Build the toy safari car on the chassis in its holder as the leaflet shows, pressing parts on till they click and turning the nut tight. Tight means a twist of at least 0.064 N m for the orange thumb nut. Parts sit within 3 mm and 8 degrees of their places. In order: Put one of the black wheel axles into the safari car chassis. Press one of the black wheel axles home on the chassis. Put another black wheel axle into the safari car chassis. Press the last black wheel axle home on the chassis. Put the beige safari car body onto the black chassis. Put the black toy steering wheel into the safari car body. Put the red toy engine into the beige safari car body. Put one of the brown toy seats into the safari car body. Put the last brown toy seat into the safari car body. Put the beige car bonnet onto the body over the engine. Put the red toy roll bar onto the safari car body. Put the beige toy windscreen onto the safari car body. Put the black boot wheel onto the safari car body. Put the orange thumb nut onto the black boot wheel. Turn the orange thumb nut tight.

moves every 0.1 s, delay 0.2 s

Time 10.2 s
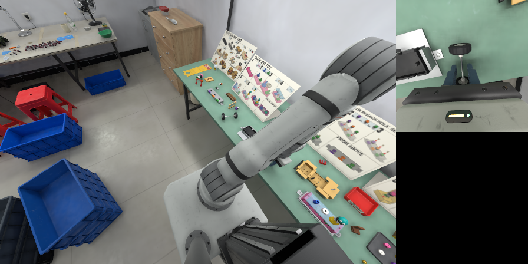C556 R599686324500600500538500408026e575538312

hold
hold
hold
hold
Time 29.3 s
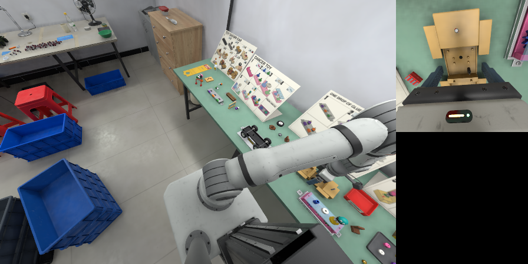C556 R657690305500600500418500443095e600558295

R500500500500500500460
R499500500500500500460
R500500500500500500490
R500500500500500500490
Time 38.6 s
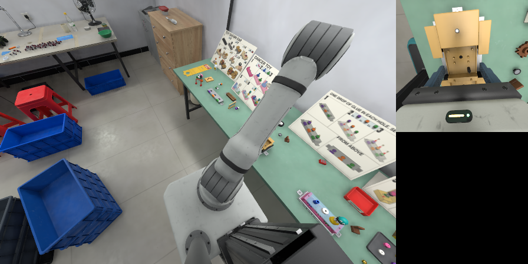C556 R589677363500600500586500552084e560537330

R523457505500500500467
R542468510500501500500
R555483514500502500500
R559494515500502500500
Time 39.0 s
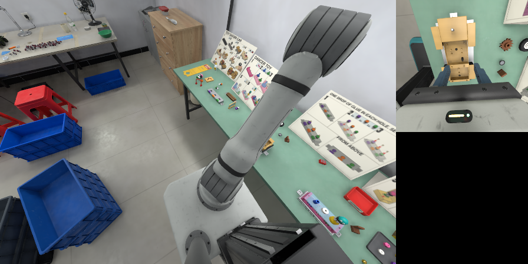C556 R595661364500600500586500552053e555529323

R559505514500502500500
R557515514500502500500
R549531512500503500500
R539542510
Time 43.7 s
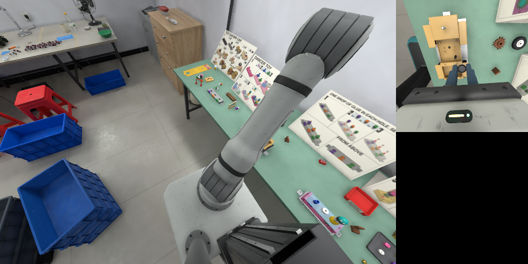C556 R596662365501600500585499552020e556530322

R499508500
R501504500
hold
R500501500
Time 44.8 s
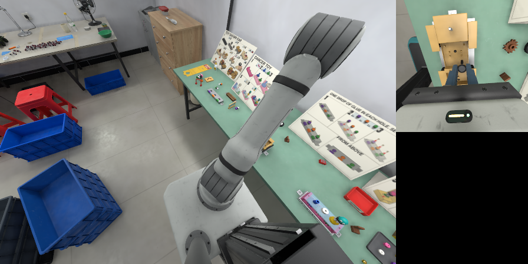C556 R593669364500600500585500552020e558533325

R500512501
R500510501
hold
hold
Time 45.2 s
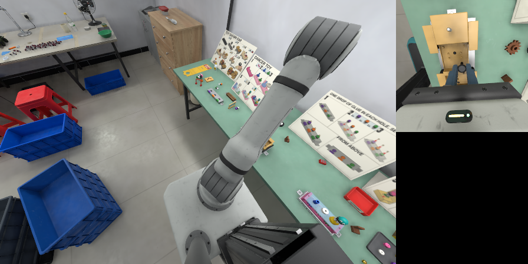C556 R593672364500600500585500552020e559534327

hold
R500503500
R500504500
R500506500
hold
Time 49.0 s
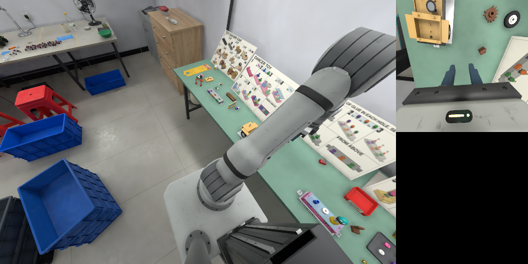C556 R630658348499600500571500570033e572536314

R558505474500488499500
R557510474499488500500
R555516476499488500500
R551525478500489499500
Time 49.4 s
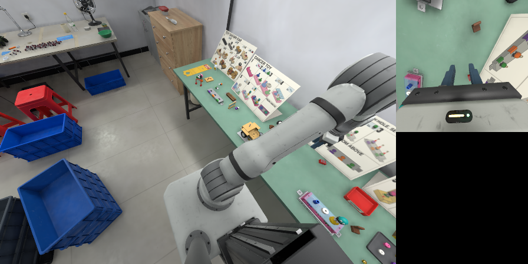C556 R654659338500600501558500581033e585545309

R545534480500490499500
R533540486500494499500
R520540492500497499500
R508530497
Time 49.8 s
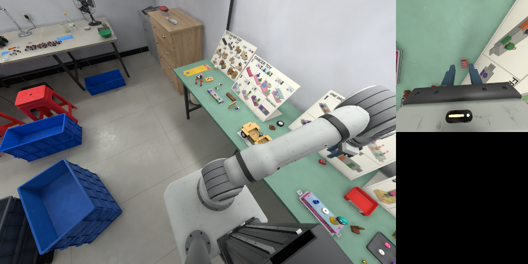C556 R675669329499600500544500590033e599561306

R503518499
R501507500
R500503501
hold
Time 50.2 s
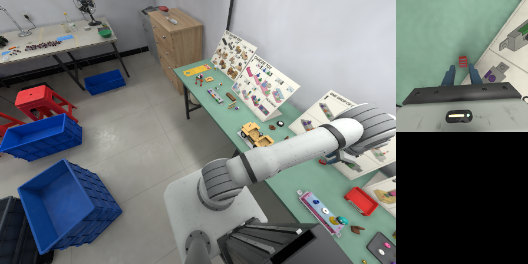C556 R680681327500600500542500591033e605572306

hold
R500500500
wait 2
R500509501
R501518501
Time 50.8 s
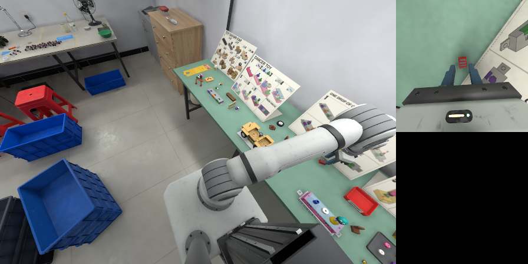C556 R680682327500600500542500591033e605572306

R501522501
R501517500
R499510500
R500504500
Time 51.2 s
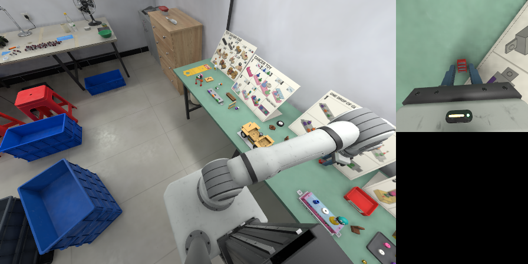C556 R681688327500600500542500591033e606576306

hold
R500500500500500500467
hold
hold
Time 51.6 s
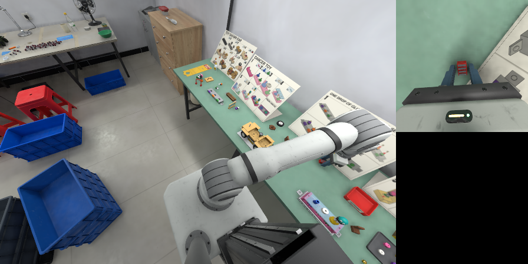C556 R681690327500600500542500591033e607578307

hold
hold
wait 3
R500490500
R498477501
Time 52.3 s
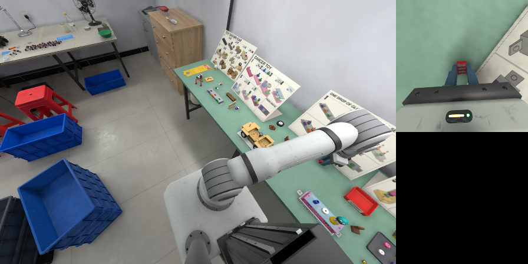C556 R681690327500600500542500591022e607578307

R493460502500502500500
R484449505500504500500
R472447509500508500500
R459452513500511501500
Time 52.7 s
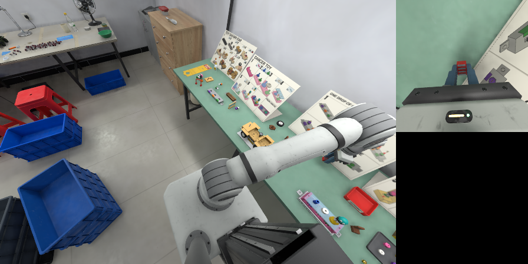C556 R679682328500600500543500590022e605572306

R448463516500513501500
R442473518500513501500
R437484519500513501500
R436490520500513501500
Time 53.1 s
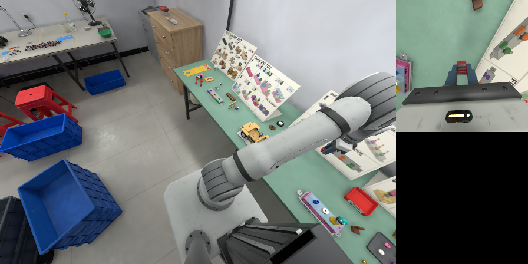C556 R665663332501600500555499584022e591551307

R435496520500513501500
R435498520500513501500
R435500520500513501500
R435501520500513501500
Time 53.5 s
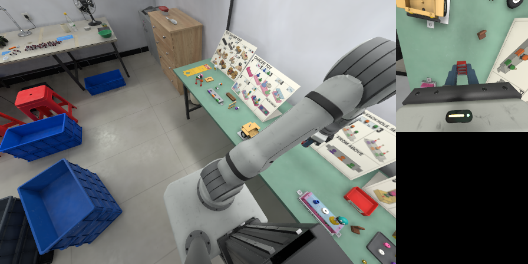C556 R639658339501600500569499572022e576537309

R435503521500513501500
R437506520500511501500
R447516517500508501500
R459525513
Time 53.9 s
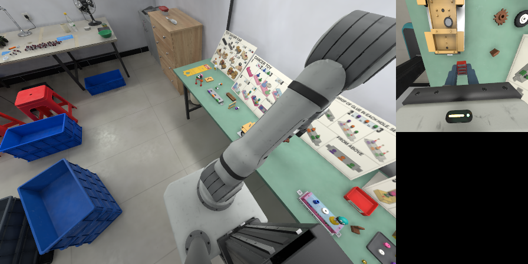C556 R609658348501600500583500556022e562529312

R477524507501502501500
R491516503
R499508500
R500505500
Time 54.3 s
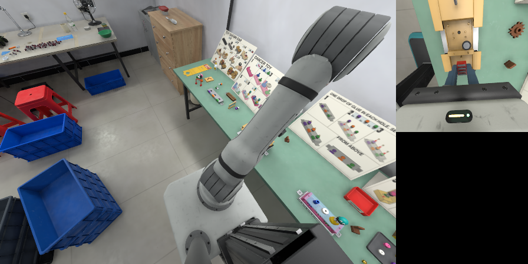C556 R595666352500600500586500551022e557529318

hold
hold
hold
hold
hold
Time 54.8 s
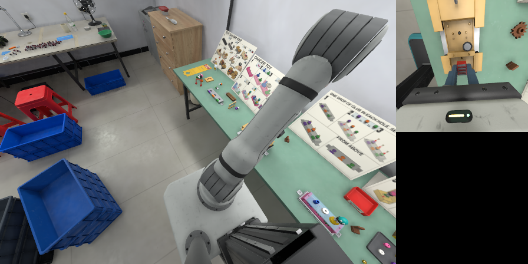C556 R595668352500600500586500551022e559530319

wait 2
R500506501
R500513501
R500517501
R500517501
R500513500
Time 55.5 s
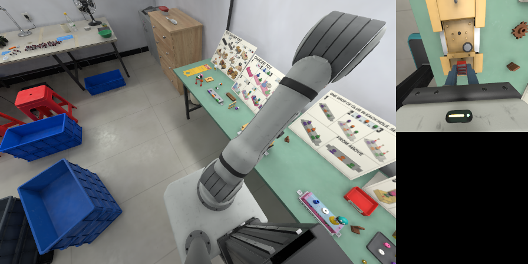C556 R595670352500600500586500552022e560531320

R500510500
R500508500
R500507500
R500505500
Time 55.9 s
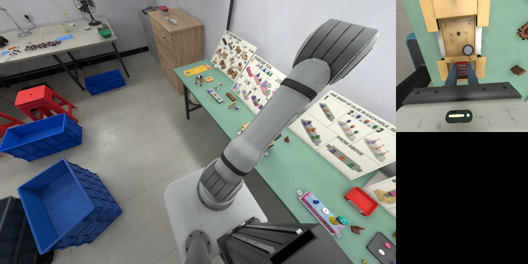C556 R595676352500600500586500552022e563535323

hold
hold
R500504500500500500500
R500505500
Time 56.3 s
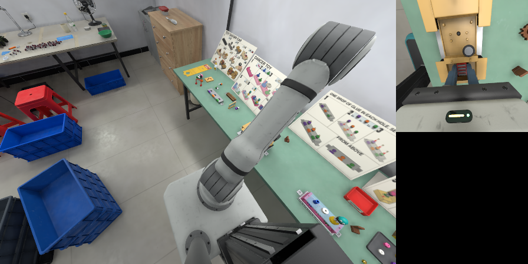C556 R595678353500600500586500552022e564535324

R500506500
R500507501
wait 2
R500504500
R500501500
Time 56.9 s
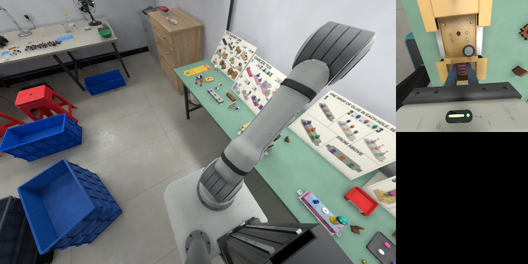C556 R595678353500600500586500552022e564536325

R500499500
R500497500
hold
R500497500
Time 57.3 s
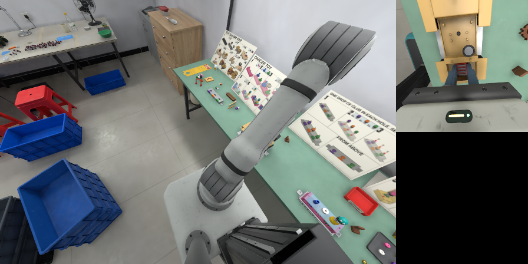C556 R595677352500600500586500552022e564535324

hold
hold
hold
R500502500
R500505500
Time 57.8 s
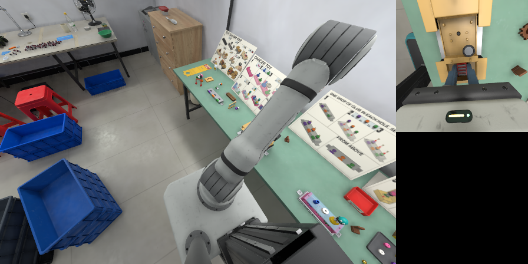C556 R595677352500600500586500552022e563535324

hold
R500502501500500500511
hold
hold
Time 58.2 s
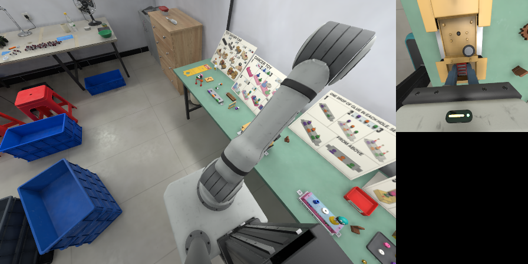C556 R595678353500600500586500552022e564535324

hold
R500500499
hold
hold
hold
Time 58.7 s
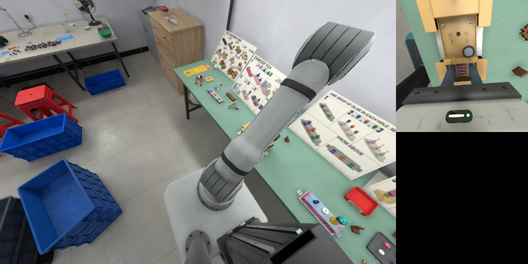C556 R595678353500600500586500552033e564536325

R500491500
R500480500500500500497
R502464497
R507455491500501500500
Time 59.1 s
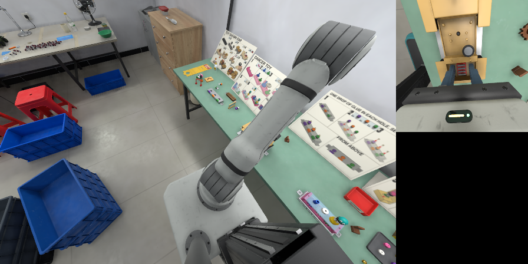C556 R595676352500600500586500552033e563535324

R518460476500507500500
R529473461500515500500
R537487452500525501500
R539495450500532501500
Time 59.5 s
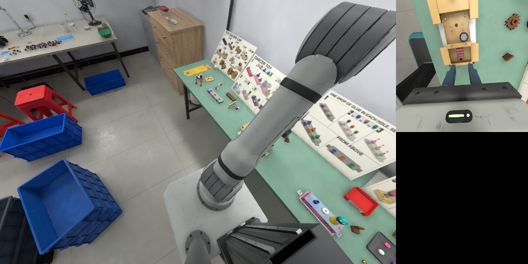C556 R599662348500600500587500549030e557527314

R539499449499536500500
R539500448499538500500
R539501448499539500500
R540501448500539500500
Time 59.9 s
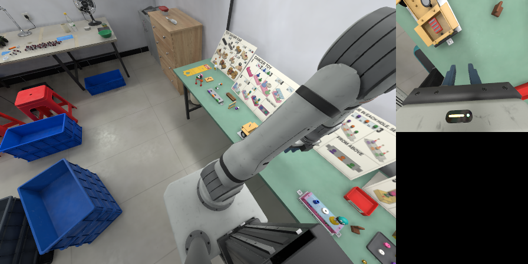C556 R615658327500600500600500503030e562526303

R540501449499538499500
R539501449499538499500
R539500449499538500500
R539500448500539500500
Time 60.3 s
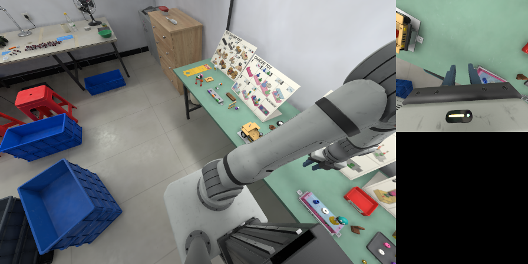C556 R630658309500600501590501457030e570529294

R539500448500539500500
R539500449500538500500
R539501450499538500500
R539502450499538499500
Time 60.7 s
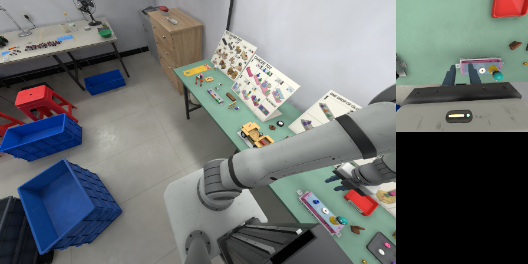C556 R645658288499600501555501416030e579534285

R538504450499538499500
R538508450500537499500
R536517452500532500500
R533525456500526500500
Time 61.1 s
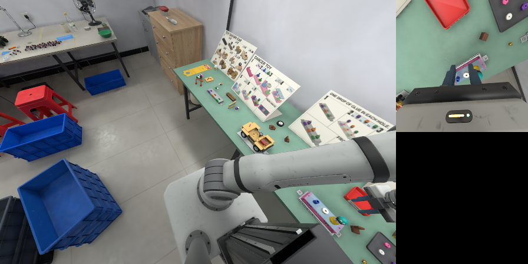C556 R664659265500600500498500400030e588543275

R525533467500516500500
R517535479499508499500
R508529491
R503518498
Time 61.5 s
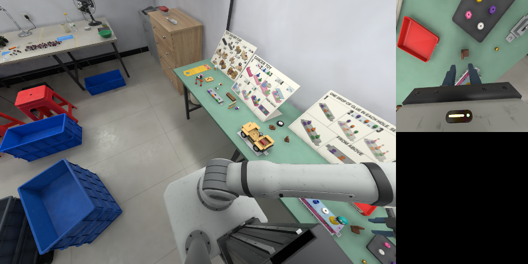C556 R676670250499600501466500406030e599558265

R501508500
R500503500500500500500
hold
hold
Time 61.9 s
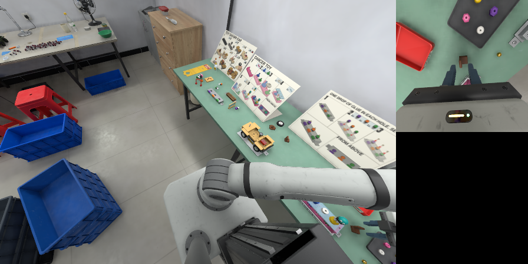C556 R677677248500600500465500406030e603564264

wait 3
R499500501
hold
hold
R500499500
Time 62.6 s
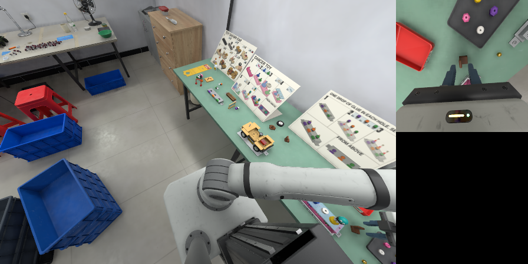C556 R677677248500600500465500406030e603564264

hold
R500501501
R500510502
R500520504500499500500
R500524503
R500521501
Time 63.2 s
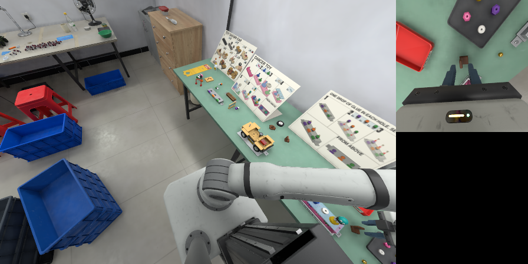C556 R677679249500600500465500406030e603565264

R500513500
hold
hold
R499499500500500500471
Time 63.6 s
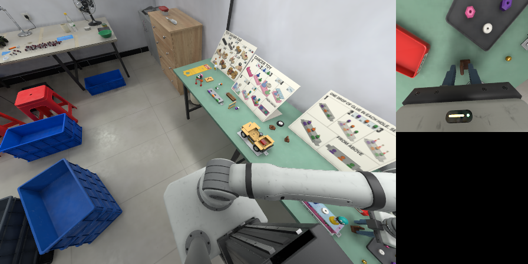C556 R677686249500600500466500406030e605570264

hold
hold
hold
hold
hold
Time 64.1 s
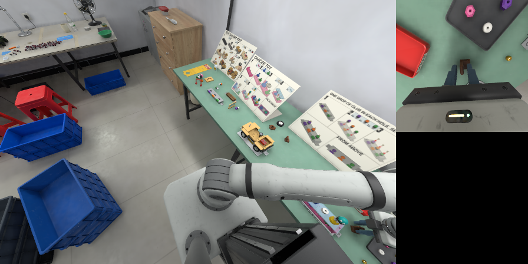C556 R677687249500600500466500406024e605570264

hold
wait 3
R500490500
R499479501
R496462506500499500500
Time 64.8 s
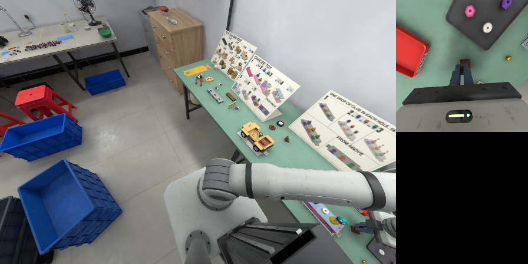C556 R677687249500600500466500406007e605570264

R491452512500498500500
R482448523500495500500
R474453532500492500500
R468463541500490500500
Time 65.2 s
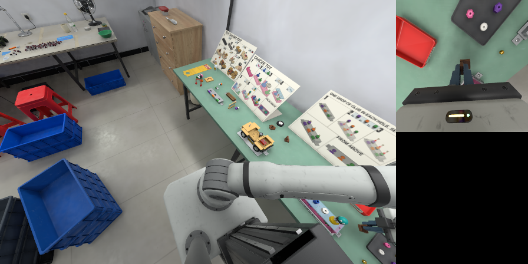C556 R675673251500600500467500406007e600560266

R464472546500489501500
R461482549500488501500
R460487551501488501500
R460493552501488501500
